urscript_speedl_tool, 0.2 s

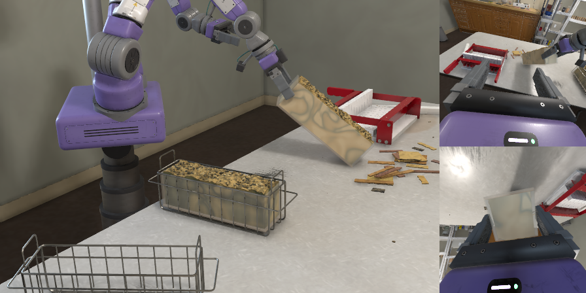R 188 405 1535, 52 85 -8, 15 0 99, 90. L 69 299 1850, 85 25 -46, -49 6 -87, 94. Camera 629, -1 35 94, 100 4 0

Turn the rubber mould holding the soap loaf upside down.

speedl(in_tool([-0.198, 0.000, -0.007, -0.03, 0.54, -0.02]), a=5) # right
rq_move(38) # right
speedl(in_tool([0.000, 0.000, 0.000, 0.00, 0.00, 0.00]), a=5) # left
rq_move(0) # left
